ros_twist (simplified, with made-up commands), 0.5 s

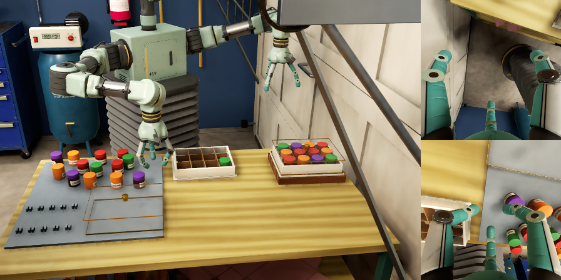R 515 -300 97, 0 0 -100, -80 -60 0, 49, tips 0 -33 146, 28 16 146, -28 16 147. L 489 306 235, 0 0 -100, 22 -98 0, 142, tips 0 82 147, 71 -41 147, -71 -41 147. Base. Camera 1550 -906 769, -69 56 -45, 63 78 0

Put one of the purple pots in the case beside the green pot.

right_twist: {linear: {x: -0.023, y: -0.073, z: -0.027}, angular: {x: 0.01, y: -0.01, z: 0.02}}
right_gripper: {position: 0.049}
right_thumb: {thumb_x: 0.000, thumb_y: 0.000, thumb_z: 0.000}
right_index: {index_x: 0.000, index_y: 0.000, index_z: 0.000}
right_middle: {middle_x: 0.000, middle_y: 0.000, middle_z: 0.000}
left_twist: {linear: {x: 0.000, y: -0.001, z: 0.001}, angular: {x: 0.00, y: 0.00, z: 0.00}}
left_gripper: {position: 0.142}
left_thumb: {thumb_x: 0.000, thumb_y: 0.000, thumb_z: 0.000}
left_index: {index_x: 0.000, index_y: 0.000, index_z: 0.000}
left_middle: {middle_x: 0.000, middle_y: 0.000, middle_z: 0.000}
cmd_vel: {linear: {x: 0.000, y: 0.000}, angular: {z: 0.000}}
